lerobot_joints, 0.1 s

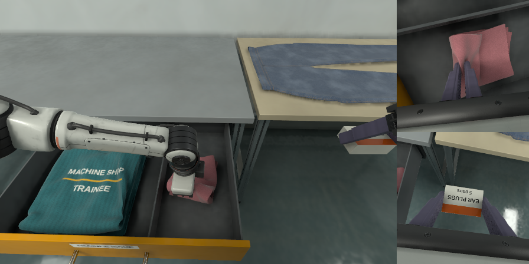R joints 100 88 -85 132 -101 79 44, 432 -358 306, 50 0 -87, 1 -100 0, 78. L joints 82 17 -107 99 67 -71 173, 448 28 73, 20 -2 -98, 97 -9 20, 9. Torso joints 287. Base. Head 0 46. Camera 151 0 612, 70 0 -72, 0 -100 0
{"right_j1.pos": 99.6, "right_j2.pos": 88.3, "right_j3.pos": -85.2, "right_j4.pos": 131.6, "right_j5.pos": -100.8, "right_j6.pos": 78.6, "right_j7.pos": 44.1, "right_grip.pos": 61, "left_j1.pos": 82.1, "left_j2.pos": 17.3, "left_j3.pos": -106.5, "left_j4.pos": 98.9, "left_j5.pos": 67.1, "left_j6.pos": -70.7, "left_j7.pos": 172.6, "left_grip.pos": 7, "t1.pos": 286.6, "forward.pos": 0.0, "left.pos": 0.0, "turn_left.pos": 0.0, "pan.pos": 0.1, "tilt.pos": 45.7}

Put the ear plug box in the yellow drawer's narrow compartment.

{"right_j1.pos": 99.7, "right_j2.pos": 88.3, "right_j3.pos": -85.1, "right_j4.pos": 131.6, "right_j5.pos": -100.7, "right_j6.pos": 78.8, "right_j7.pos": 44.1, "right_grip.pos": 58, "left_j1.pos": 80.5, "left_j2.pos": 17.8, "left_j3.pos": -106.5, "left_j4.pos": 99.7, "left_j5.pos": 65.6, "left_j6.pos": -70.7, "left_j7.pos": 172.4, "left_grip.pos": 4, "t1.pos": 285.4, "forward.pos": -0.1, "left.pos": 0.0, "turn_left.pos": 0.0, "pan.pos": 0.0, "tilt.pos": 45.7}
